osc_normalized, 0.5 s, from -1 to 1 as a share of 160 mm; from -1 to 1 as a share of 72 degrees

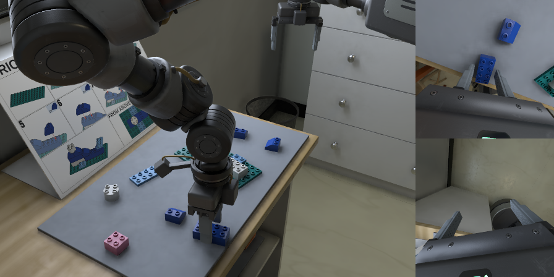R 619 -204 125, 0 0 -100, -59 -81 0, 110. L 235 368 35, 0 0 -100, 59 -81 0, 46. Base. Camera -245 713 637, 68 -47 -56, -57 -82 0

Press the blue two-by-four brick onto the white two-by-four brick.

[0.000, 0.000, 0.000, 0.000, 0.000, 0.000, -1.00, -0.002, -0.001, -0.028, 0.000, 0.000, 0.000, 0.17, 0.000, 0.000, 0.000]
